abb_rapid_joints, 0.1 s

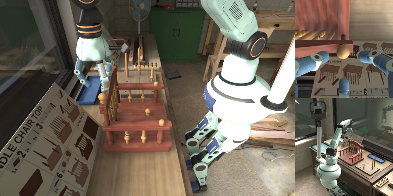R joints -24 40 55 -3 80 -35, 571 254 349, 0 0 -100, 50 87 0, 54, tips 0 -35 146, 30 17 147, -30 18 146. Torso joints 301. Base. Camera 439 707 633, -3 -79 -61, -100 3 1
MoveAbsJ [-24.4,40.0,54.8,-2.7,79.8,-35.2], vmax, fine, tool0;
g_MoveTo 53.9;
Set_thumb [0.0,-34.8,146.2];
Set_index [30.4,17.4,146.5];
Set_middle [-30.2,17.8,146.3];
Set_torso [301.1];
Set_base [0.0,0.0,0.0];

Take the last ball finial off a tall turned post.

MoveAbsJ [-24.3,40.0,56.4,-2.7,77.9,-35.2], vmax, fine, tool0;
g_MoveTo 53.8;
Set_thumb [0.0,-34.9,146.2];
Set_index [30.3,17.1,146.5];
Set_middle [-30.3,17.8,146.3];
Set_base [0.1,0.0,0.0];
